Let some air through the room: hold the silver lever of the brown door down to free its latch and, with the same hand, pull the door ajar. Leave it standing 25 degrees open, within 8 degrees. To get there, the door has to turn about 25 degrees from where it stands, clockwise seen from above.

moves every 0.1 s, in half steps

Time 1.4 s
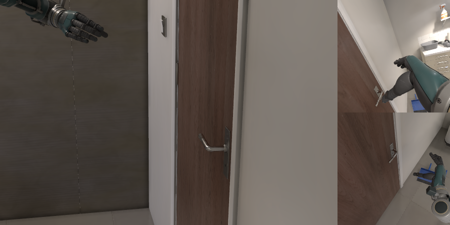C519 R453575654590542485498470405096t515488623i521606624m504606625r487607622l472604602e374538617

R497498503
Rt507504501i500503499m500501500
Rt537527501i501509496m500509499r500504499
Rt558557487i503525486m500522495r499513495l497504497
R496500501t550582467i505530479m500539482r497528485l494509493
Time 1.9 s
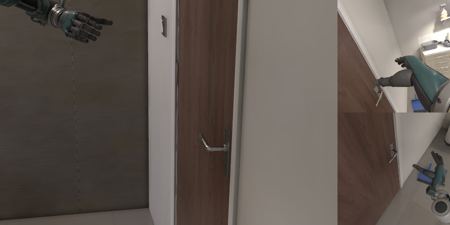C519 R453575654589542485498470405082t565525619i523621617m504623623r487616619l471605602e374538617

Rt510587453i505528478m500535479r496531480l490516486
Rt485561464i503516485r496521484l491516485
Ri501505495l494508492
Rt490509495m501501499l498503497
Rt496502499i498480513m501488509r500496504l499500499
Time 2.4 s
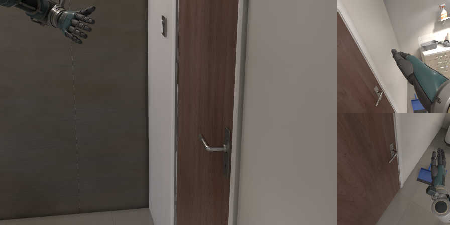C519 R453575654589542485498470405030t560601576i526640602m504651604r482642600l461619591e374538617

Rt501498502i497457513m501464516r502477513l501491505
Rt504496503i497447502m500448509r503454512l504472509
Rt505495503i498462492m500449498r503450503l506457503
Rr502463494l505464495
Ri500495497
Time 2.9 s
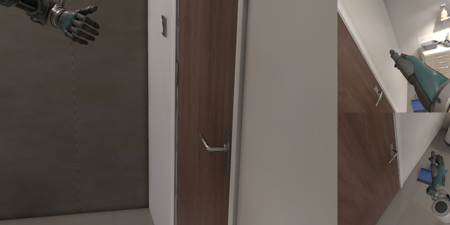C519 R453575654589542485498470405000t564596580i523582606m505587612r486583609l468573595e374538617

Ri500498499m500496498r501493496
Rr500497498l501497498
R497504503
R497516503e501518501
R497532503e501536501
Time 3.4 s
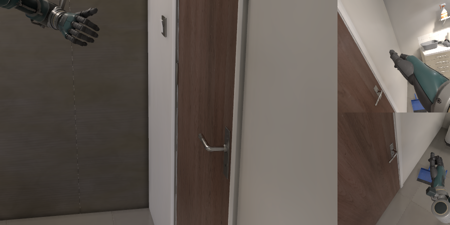C519 R453577654589542485498470405000t564596580i523580605m505584611r486579606l469569592e374539617

R499546501e503546500
R499550501e504546502
R497548503e504546502
R496542501e501544501
R496540501e501544501
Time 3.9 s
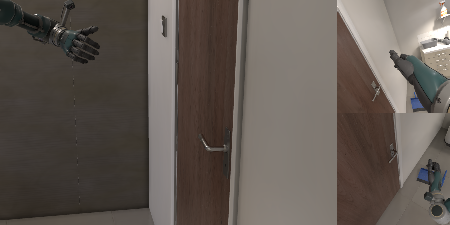C519 R453590654589542485498470405000t564595580i523580605m505584611r486579606l469569592e374551617

R496540501e501544501
R497538503e500544500
R497526503e497538500
R497510503
hold
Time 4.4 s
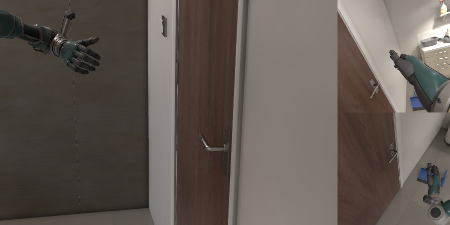C519 R453597654590542485498470405000t564595580i523580605m505584611r486579606l469569592e374561617

hold
hold
hold
R511514498494494503500e520512484
R527528491487486504500e540524466
R546540485481478506500e553534451
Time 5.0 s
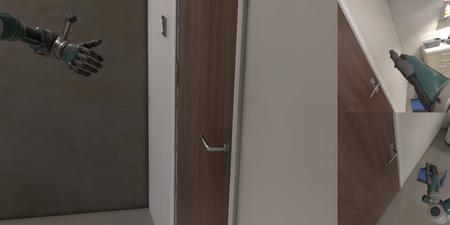C519 R456600653589543488503466406000t564595580i523580605m505584611r486579606l469569592e378563614

R553546484480474508500e547534451
R556550484478472509500
R554550485477472508500
R553550487477470508500e533534453
R554548485477470508500e544550438
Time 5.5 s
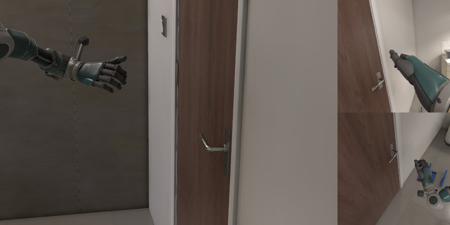C519 R471613649587549501529449419000t564595580i523580605m505584611r486579606l469569592e387571602

R556548484476472509500e545560434
R556544484477472508500e538560438
R553542487478472509500e528554445
R551542488478472509500e523552449
R553540489477472508500e520552454
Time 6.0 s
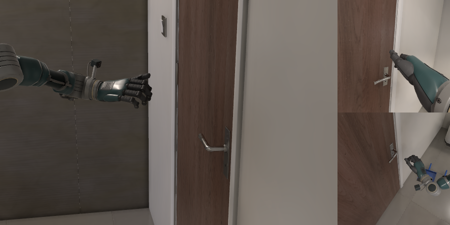C519 R486627645580559511553438442000t564595580i523580605m505584611r486579606l469569592e396585586

R553538489477472508500e519552455
R551536491477472508500e514550460
R550534492477472508500e513550464
R548532494478472509500e513554467
R548530494478472509500e514554471
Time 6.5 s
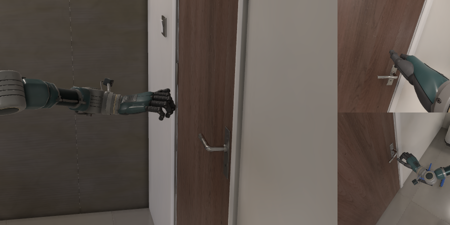C519 R500638642571568517570434472000t564595580i523580605m505584611r486579606l469569592e400598577

R547528495478472509500e512550478
R545526496478472509500e512540489
R544522498477472508500e513528502
R542520502477470508500e515522511
R539518504478470509500e516514520
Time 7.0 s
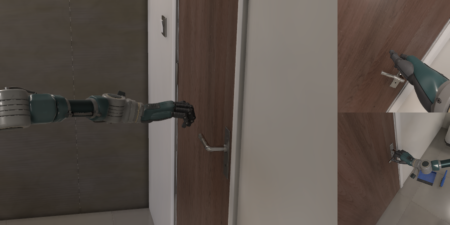C519 R512646641560578518578438506000t564595580i523580605m505584611r486579606l469569592e404607575

R538514506478472509500e517506530
R528508507483478508500e515492537
R520504506486484505500e511488536
R508498503493490501500
R501498501
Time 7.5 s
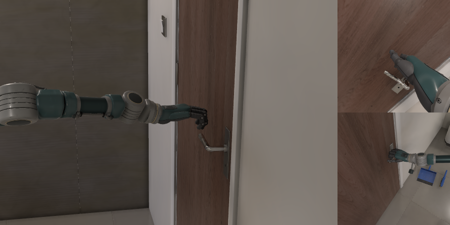C519 R519649642552584517579446528000t564595580i523580605m505584611r486579606l469569592e406606582

hold
hold
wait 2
R494498503
R493498504
hold
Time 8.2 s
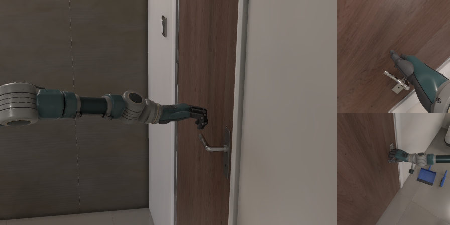C519 R519648642552584517579445529000t564595580i523580605m505584611r486579606l469569592e406606582

hold
hold
R511506506e512512516
R527516508e521524529
R531532510e524538529
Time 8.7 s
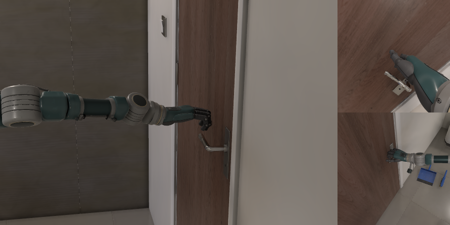C519 R523651643552584517579446529000t564595580i523580605m505584611r486579606l469569592e408608584

R525540507e522546521
R514546503e517548509
R504548502e513542505
R499546501e508540500
R497540500497500500500i500494496m500494495r501494495l500497497e507538499
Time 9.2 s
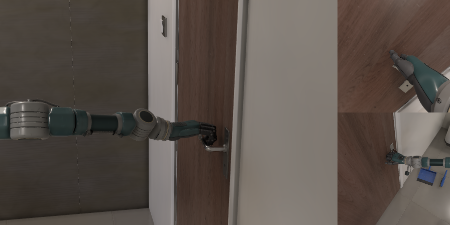C519 R527663644551584517579446529000t564595580i523580605m505584611r486578606l469569592e412619587

R497532494485500498500i500494495m500493495r501493495l500494495e506524503
R499526490473500495500t498501500i500494496m500493496r500494496e502510509
R498520491472500493500t496502499i500495498m500495497r500495497l501496498e504502513
R497516494478500496500t495503499i500495497m500494497r500495497l501497498
R497514497486500499500t494503499l501497498
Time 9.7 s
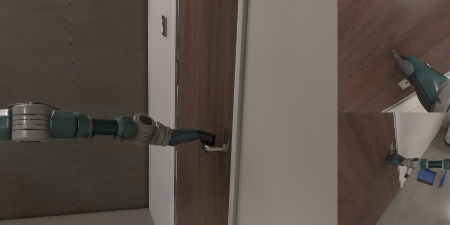C519 R527668641554584501577450540000t560598579i523572598m505573604r487568599l470562586e413621588

Rt495502499m500497498r500497498
hold
R496504501499500499500t498501500
Rt499500500
Rt501500500
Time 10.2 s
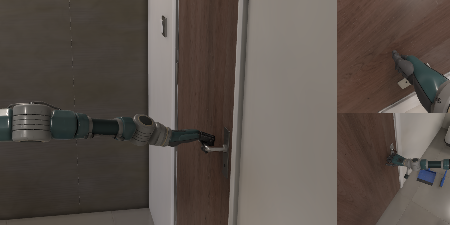C519 R527669640555584500577450540000t556599578i523571597m505571602r487566597l470560585e413621588

R496506501497500500500t501499500i500499500
R496514496487500498500t502499500i500498500m500499500l500499500
R498520489478500496500t507497501i500498499m500498498r500498498l500497498
R499526484468500494500i500497498m500497498l500498498
R499528479463500493500t504498501m500497498r500497498l500498498
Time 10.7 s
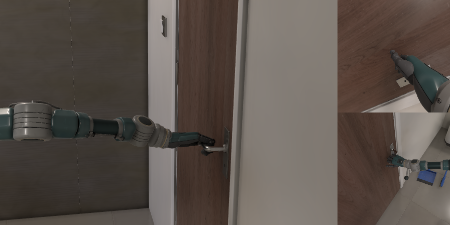C519 R528671638557582488576454546000t563597579i523571597m505569601r487565596l470558583e413621590

R500528476461500493500t499501500i500496498m500497497r500497498l500498498e504516507
R501528475462500494500t496502500i500496497m500496497r501497497e504518507
R501526472462500494500t495502499i500495497m500496496r501496497l500498498e505518509
R501524469461500493500i500495496m500495496r500496496l500498498
R501522469463500493500t497501499i500495496m500496496r500496496l500498498
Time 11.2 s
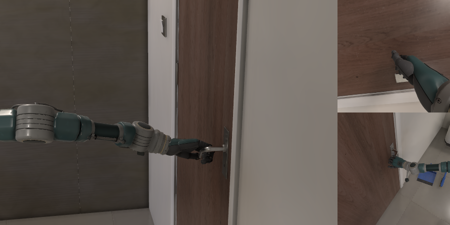C519 R529675631562568461573469561000t558598579i523567592m505563595r488559591l470555580e414623592

R500518473471500495500t497501499m500497496l500498498
R492514477482502498500t497501499i500497498m500498497r500498498
R482510484492504500500t497501500i500498498m500498498r500498498
R468508486497506500500m500498498
R455508487497508500500
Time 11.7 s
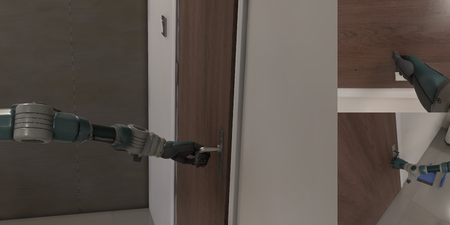C519 R524676628562563453574474562000t555599578i523566589m505559591r488555587l470554579e413622590

R442508488497510500500r500499499
R428506490499512501500t501500500i500499499m500499499
R414506492499516501500t503499501
R403506495497518500500
R398506499499518499500
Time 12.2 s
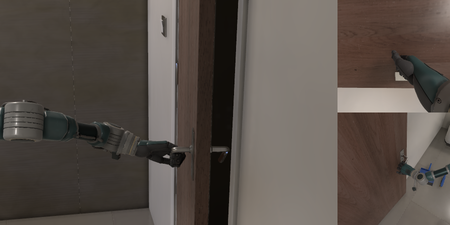C519 R504676628556562445581474553000t559598579i523566588m505558590r488555587l470554579e410618581

R398508501500518500500t499500500
R398506504499518501500
R401506507500518503500t499500500
R400504516507518502500t501500500i500499500
R403502524516518499500
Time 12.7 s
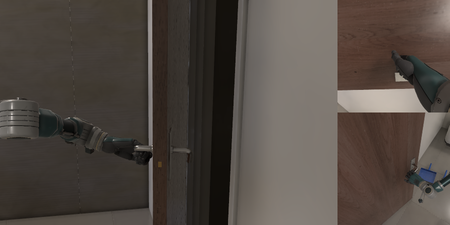C519 R478676632548565441587471539000t559598579i523566589m505558590r488555587l470554579e408615578

R412498535526518498500t502499500i500501503m500504505r500504505l500503503
R425494539533516497500t504498501i500508511m500515516r500509510l499506506
R440492539534512496500i500510513m500522519r499518515l499511509
R452490536536510494500i501510510m500516512l499510509
R466486534537508493500t502499500i501507505m500512506r499512506l499509505
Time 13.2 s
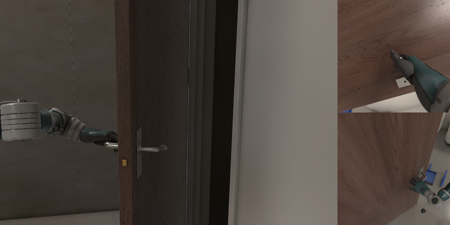C519 R462673643546578459589457518000t564596580i523578603m505579609r487572602l469565590e409617580

R476482530537506493500i501506505r500508504l499505503
R489480524537502493500i500505504m500505502
R499478520539500492500m500505501
R503476519539500492500i500500501m500505501
R502476517536500492500m500505501
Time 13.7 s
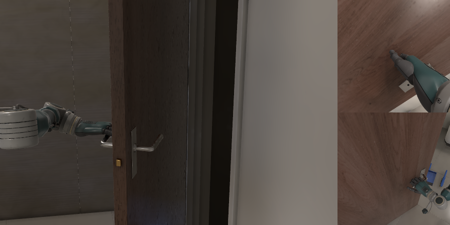C519 R461667650552584487585448500000t565595580i523584607m505584611r487578606l468569591e407619575

R500480511526500493500i500497499m500504501
R498488507514500495500i500497498m500501500e495498488
R498494504m500499500
hold
Rm500498500
hold
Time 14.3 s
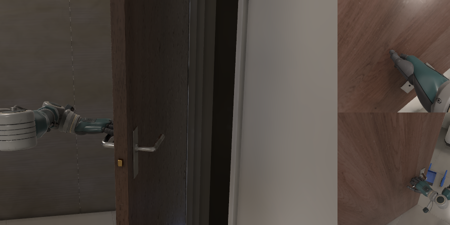C519 R461665651554584495584445495000t564595580i523581605m505584612r487578606l468569592e406620574

hold
hold
R496480501
R494458503
R486436505
R474424507500496500500
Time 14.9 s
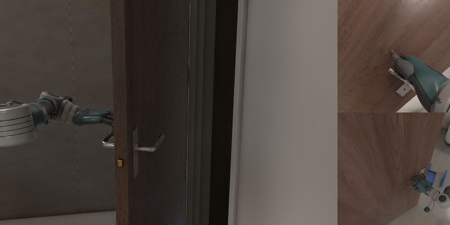C519 R460656652554584495584445495000t564595580i523581605m505584612r487578606l468569592e405616573

R456430511500484500500
R439446513500472500500
R427462515500468500500
R421474518500470500500
R427482518500480500500
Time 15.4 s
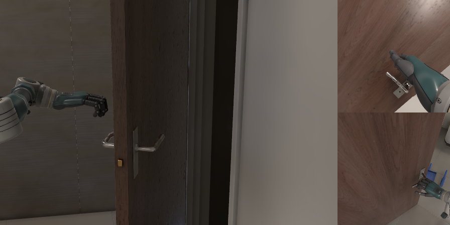C519 R443644656554584508582445515000t564595580i523581605m505584612r487578606l468569592e399611565

R441488516
R467494511499498501500
hold
hold
hold
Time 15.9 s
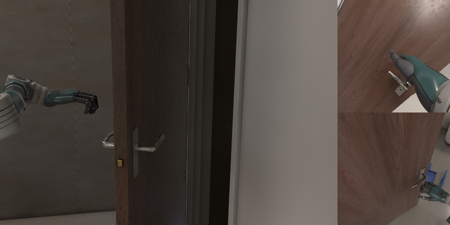C519 R437643657553584508582446517000t564595580i523581605m505584612r487578606l468569592e399609566

hold
hold
hold
hold
hold
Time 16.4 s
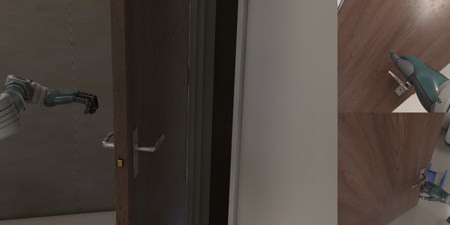C519 R437643657553584508582446517000t564595580i523581605m505584612r487578606l468569592e399609566

hold
hold
hold
hold
hold
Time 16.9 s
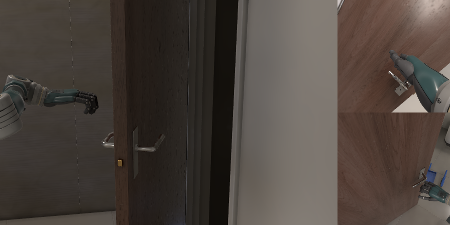C519 R437643657553584508582446517000t564595580i523581605m505584612r487578606l468569592e399609566

done
